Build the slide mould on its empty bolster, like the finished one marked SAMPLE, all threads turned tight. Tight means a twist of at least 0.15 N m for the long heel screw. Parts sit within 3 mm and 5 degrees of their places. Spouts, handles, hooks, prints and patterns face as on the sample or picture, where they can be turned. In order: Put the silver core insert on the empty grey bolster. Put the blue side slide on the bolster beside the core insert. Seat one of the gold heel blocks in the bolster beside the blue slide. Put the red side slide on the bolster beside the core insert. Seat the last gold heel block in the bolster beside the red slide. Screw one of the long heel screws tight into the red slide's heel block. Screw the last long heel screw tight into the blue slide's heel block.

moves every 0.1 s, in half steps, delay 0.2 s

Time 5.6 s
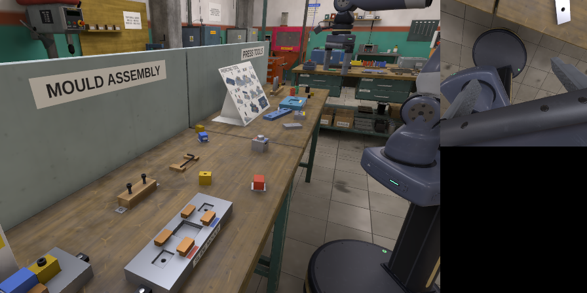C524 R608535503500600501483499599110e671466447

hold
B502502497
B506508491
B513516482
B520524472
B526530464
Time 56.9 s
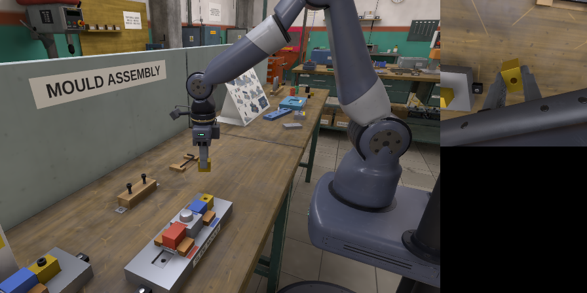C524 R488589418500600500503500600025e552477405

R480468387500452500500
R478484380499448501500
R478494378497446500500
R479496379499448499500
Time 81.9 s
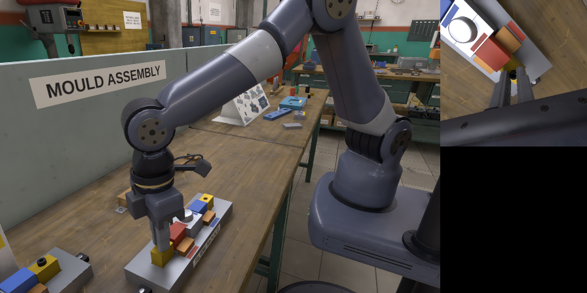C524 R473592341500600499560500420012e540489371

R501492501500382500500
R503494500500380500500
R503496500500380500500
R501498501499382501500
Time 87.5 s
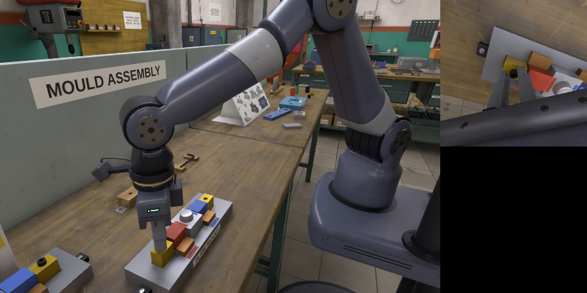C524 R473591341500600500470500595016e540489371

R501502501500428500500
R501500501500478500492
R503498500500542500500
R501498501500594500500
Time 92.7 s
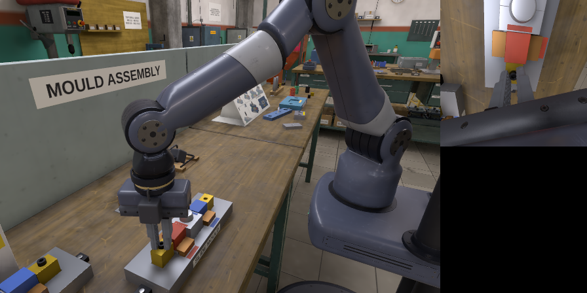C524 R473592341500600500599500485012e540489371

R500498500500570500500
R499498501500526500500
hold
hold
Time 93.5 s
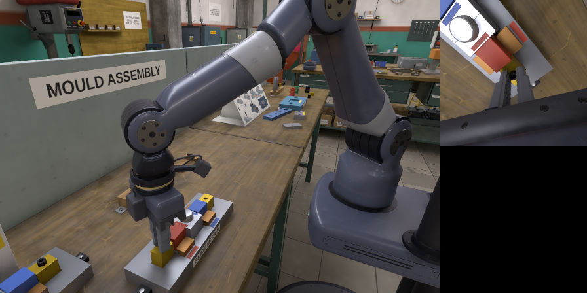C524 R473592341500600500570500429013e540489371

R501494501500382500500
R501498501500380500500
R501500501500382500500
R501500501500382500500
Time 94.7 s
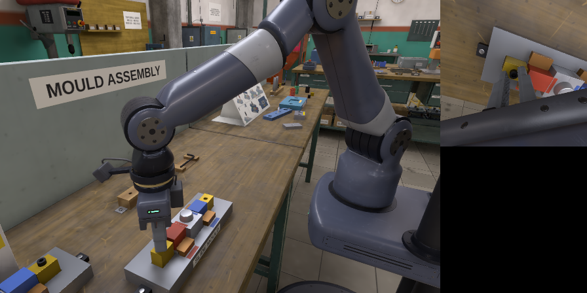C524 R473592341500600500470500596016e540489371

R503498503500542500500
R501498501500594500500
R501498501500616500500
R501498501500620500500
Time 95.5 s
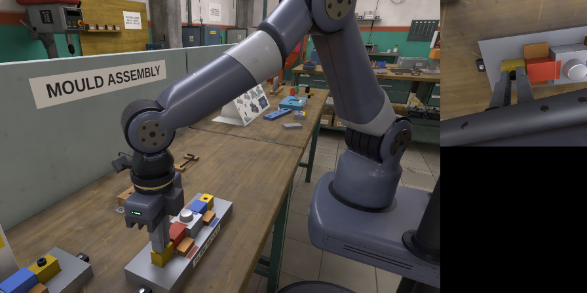C524 R473592341500600500539501592011e540489371

R501496501500620500500
R501498501500622503500
R500498500501622501500
R500498500500622500500
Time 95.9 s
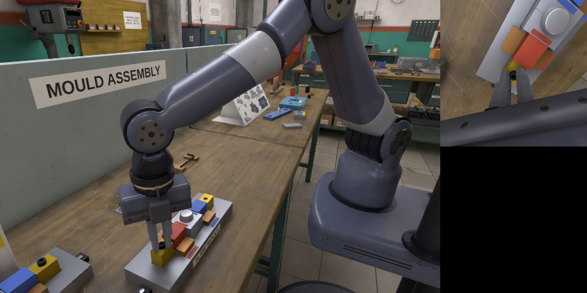C524 R473592341500600500595500530012e540490371

R500498500500622500500
R500498503501614501500
R500498503501572501500
R500498503500528500500
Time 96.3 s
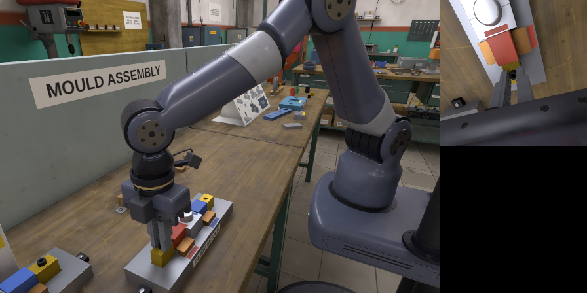C524 R473592341500600500583500444011e540490371

hold
hold
R501498501499502501510
R501498501499502501506
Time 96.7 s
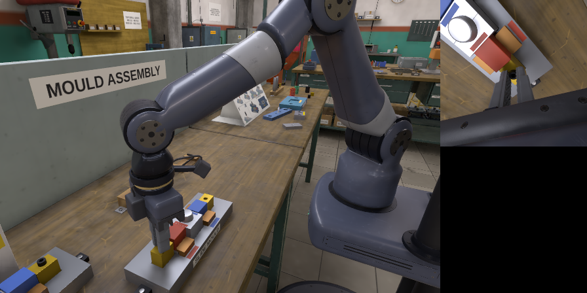C524 R473592341500600500561500421012e540490371

R503498503500500500500
hold
hold
hold
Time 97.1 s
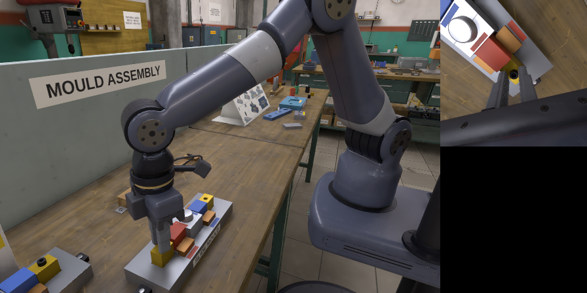C524 R473592341500600500561500421018e540489371

hold
R501486501
R502474504500498500508
R496460519500488500500
R486454539500472500500
R474468569500450500500
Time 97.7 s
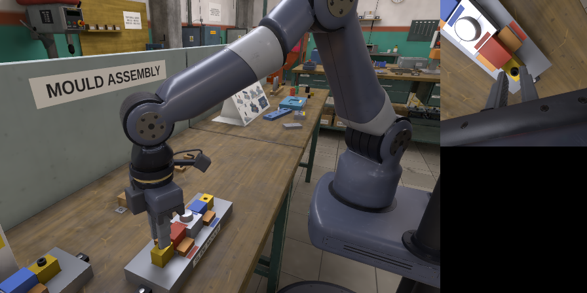C524 R473589342500600500562500422024e541488372

R463486594500432500500
R458498609500422500500
R455500615499414501500
R455498617499412501500
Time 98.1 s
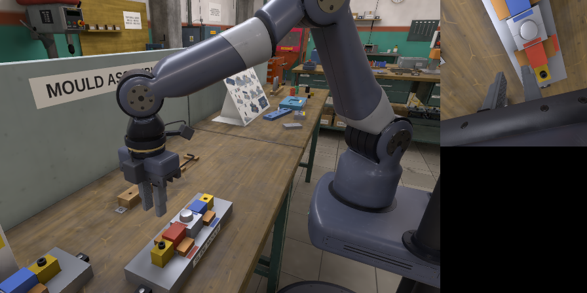C524 R466583358500600500588500452026e540487378

R457498616500414500500
R457500616500414500500
R457500610501416501500
R462500602501422501500
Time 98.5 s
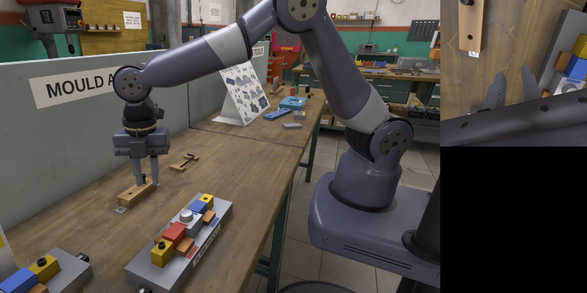C524 R457583383500600499599500514026e535489389

R469502586500436500500
R477512566500452500500
R486524541500468500500
R494528521501482501500
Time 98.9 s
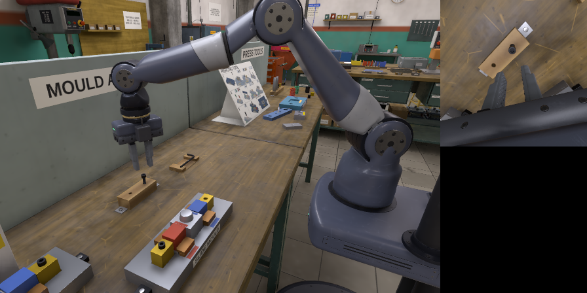C524 R449584404500600500578500562026e529495399

R499524510500492503500
R503514503
R503504500500500500500
hold
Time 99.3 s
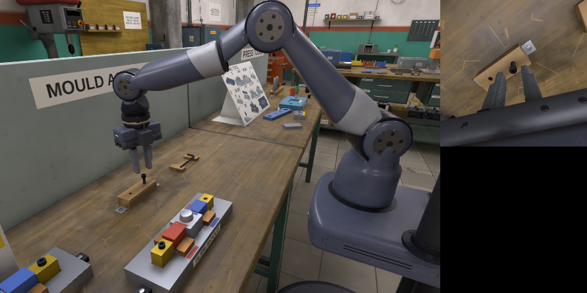C524 R447590408500600500570500571026e526499401

hold
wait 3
R503496500
hold
hold
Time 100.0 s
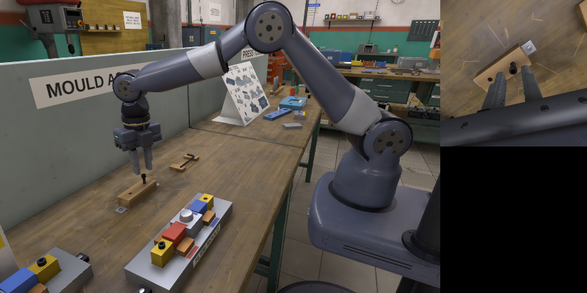C524 R447590408500600500570500571026e525499401

hold
R503506500
R503514500
R501518501
R501514501500500500474
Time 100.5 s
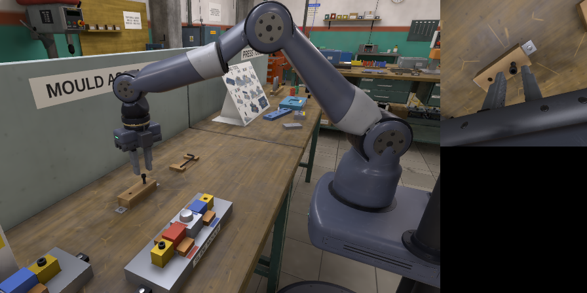C524 R447591407500600500570500571026e525499401

R503510500
R503504500
hold
hold
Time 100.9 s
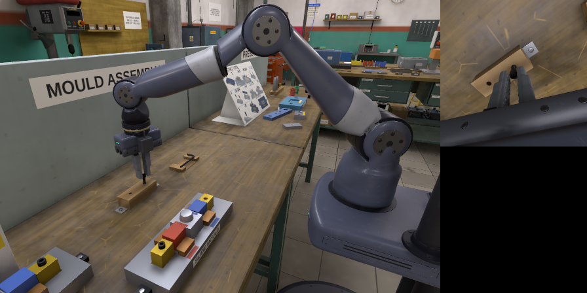C524 R447594407500600500570500571012e524500401

hold
hold
R503492500
R503482500
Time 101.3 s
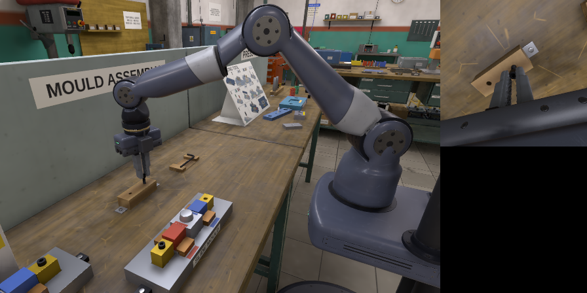C524 R447594407500600500570500571010e524500401

R501466501
R503458503
R504460501
R503472500
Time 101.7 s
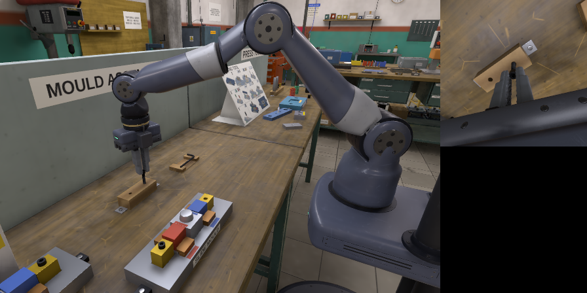C524 R447590407500600500570500571010e525499401

hold
R501494501
hold
hold
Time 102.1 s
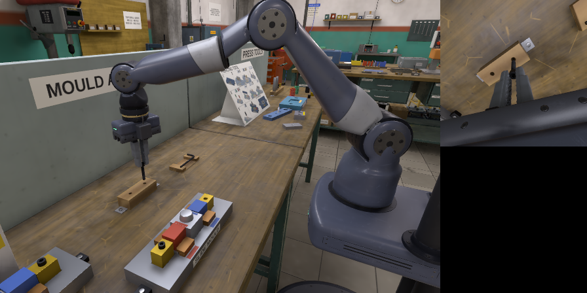C524 R447585407500600500570500571010e527497401

R504488501
R507474498500496500500
R515454492499482501500
R526446486499464501500
R545450476500438500500
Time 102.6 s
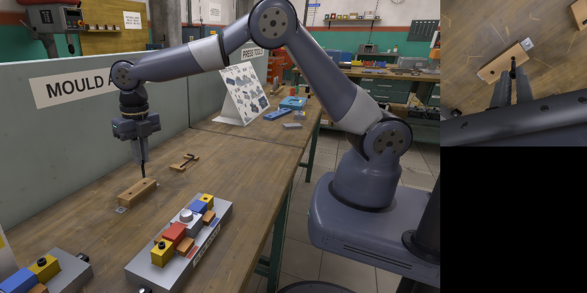C524 R447582407500600500570500572010e528496401

R558462467500418500500
R563478463500408500500
R565490463500404500500
R567498461500402500500
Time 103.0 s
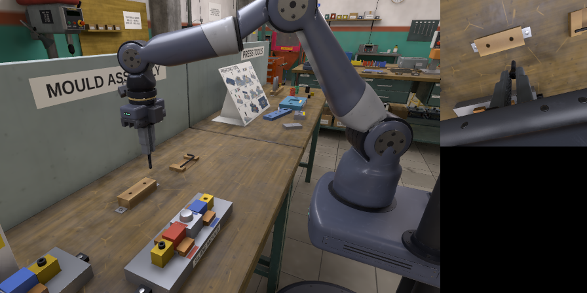C524 R455573402500600500533500594010e536487399

R567498461500402500500
R567498461500400500500
R565498463499402499500
R567498461499402499500
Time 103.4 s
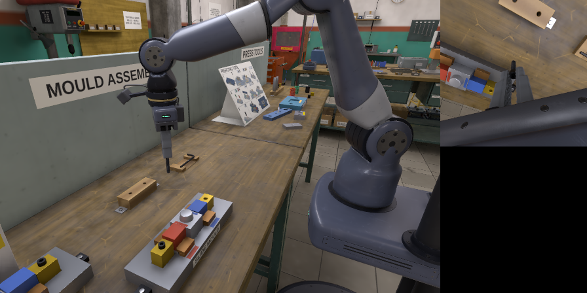C524 R469572393499600500462500592010e548479395

R565500463500404500500
R561502464500410500500
R554506469500418500500
R539516479500442500500
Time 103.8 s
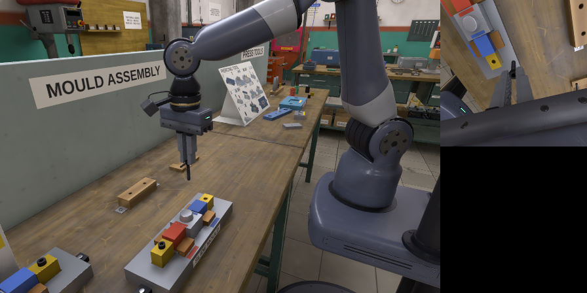C524 R483572385500600500410500544010e558474392

R524528489499466499500
R511528497499486499500
R503518500
R501506501
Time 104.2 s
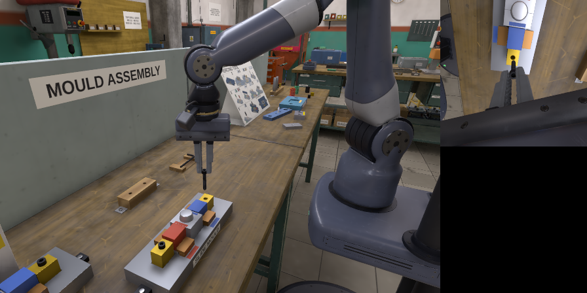C524 R491575379500600500400500500010e563472391

R501502501
hold
hold
hold
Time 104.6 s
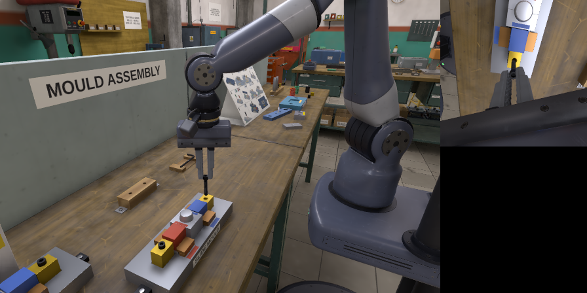C524 R492578379500600500400500498010e562472391

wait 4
R500502503500500500504
R499506504500498500500
R499510504500492500500
R501512501500482500500
R501512501500450500500
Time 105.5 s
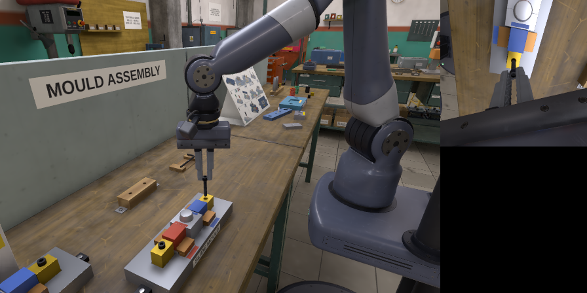C524 R491579380500600500400500497011e561473391

R501512501499422501500
R501518501499428501500
R501526501500450500500
R501530501500462500500
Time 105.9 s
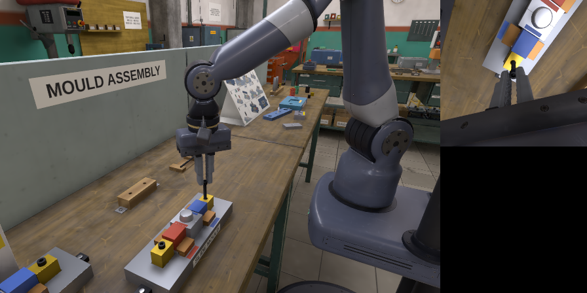C524 R491582380500600500409500458011e559473390

R501530501500462500500
R501522501500440500500
R501512501499414501500
R503506500499396501500
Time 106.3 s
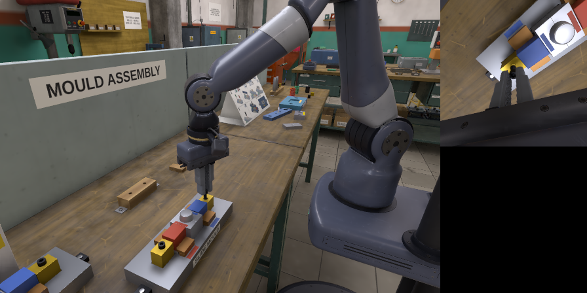C524 R491589380500600500428500431011e556475390

R501506501499398501500
R501506501500434500500
R501506501
R501504501500496500500
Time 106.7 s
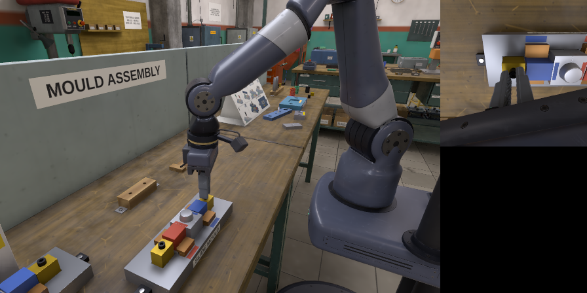C524 R491591379500600500490500401011e555476390

hold
hold
R501504501500550500500
R503506503500598500500
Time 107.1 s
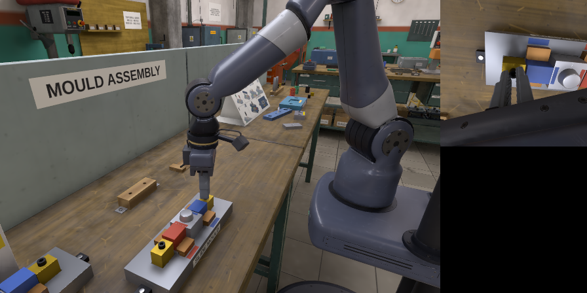C524 R491591379500600500495500400011e554476390

R503506500500618500500
R503506500500620500500
R503506500500620500500
R501506499500620500500
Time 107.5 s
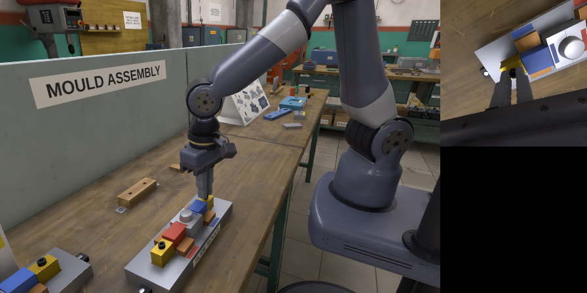C524 R491591380500600500433499426011e554476390

R501506499500624500500
R501506499500624500500
R499506499500620500500
R499506499500622500500
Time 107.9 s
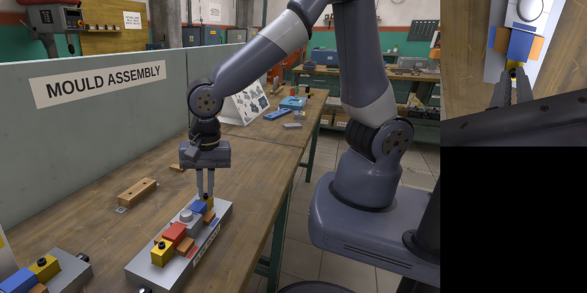C524 R492591380499600500400499504010e555476390

R499506499500622500500
R499506499499622501500
R497506500499620501500
R497506500500620500500
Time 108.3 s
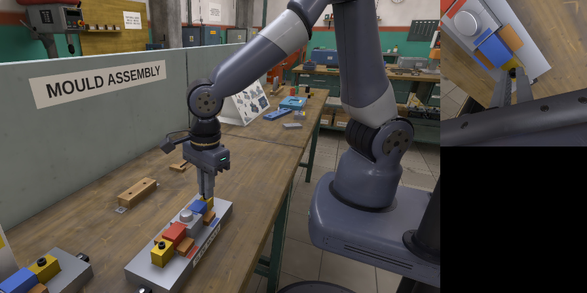C524 R492591380500600500440500580010e555476389

R497506500500620500500
R496506502501622501500
R496506502501622501500
R496506502501624501500
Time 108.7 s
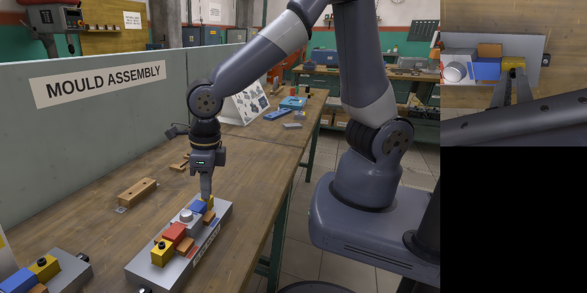C524 R492591379500600500523500597010e554476389

R497506503500622503500
R497506503500620503500
R499506504501620501500
R499506504500620500500
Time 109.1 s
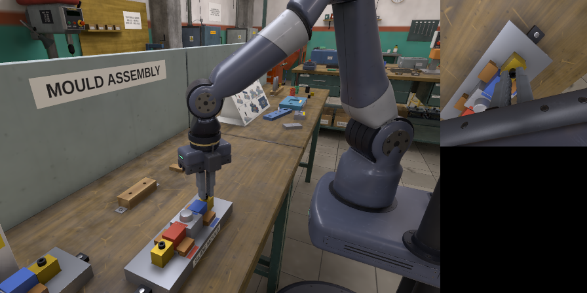C524 R492591379500600500590500543011e554476389

R499506504500622500500
R499506504501624499500
R500506506501622499500
R502506504501612501500
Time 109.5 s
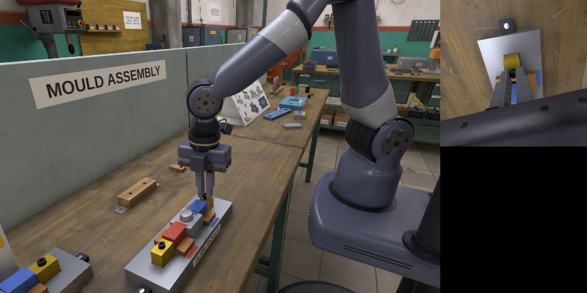C524 R491591379500600499590500457010e554476389

R502504504501572501500
R502504504501528499500
hold
hold
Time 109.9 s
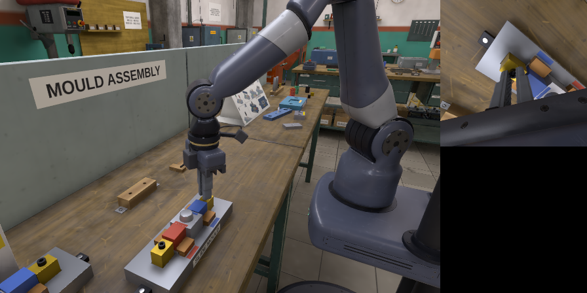C524 R491591379499600500547500412010e554476390

R503502503500452500510
R503498503500404500505
R502496504500384500500
R501494501500382500500
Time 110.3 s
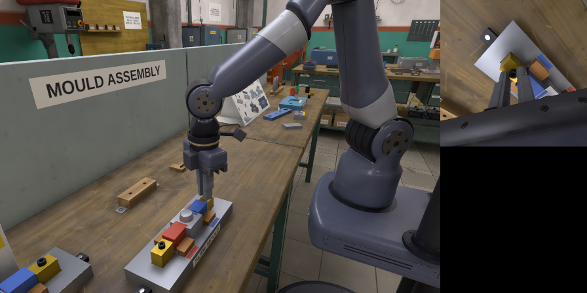C524 R491591379500600500567500425018e554476390

R501496501500382500500
R501498501500380500500
R501500501499382501500
R501500501499382501500
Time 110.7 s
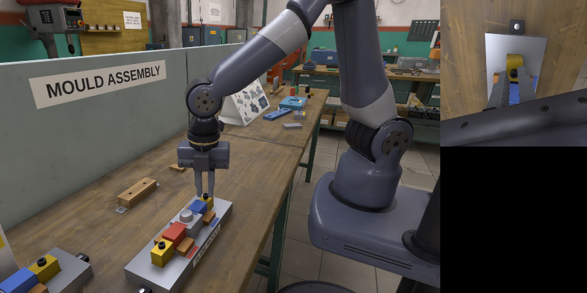C524 R491590379500600500600500503015e555476390

R501498501500382500500
R501498501500382500500
R501500501500382500500
R503500503500382500500
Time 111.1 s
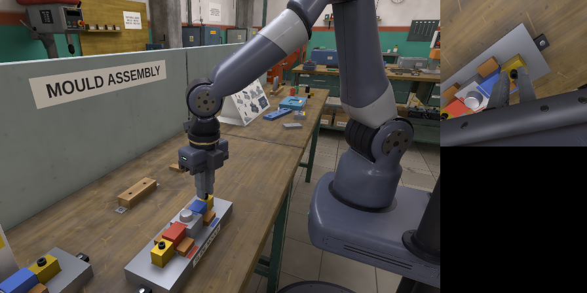C524 R491590379499600500561500579015e555476390

R503498500500382500500
R503498500500384500500
R501500501500382500500
R501500501500380500500
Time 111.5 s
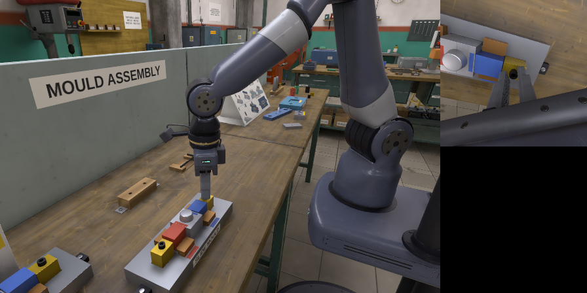C524 R491590379499600500478500598015e555476390

R501500501500380500500
R501502501500384500500
R501502501500382500500
R501502501500388500500
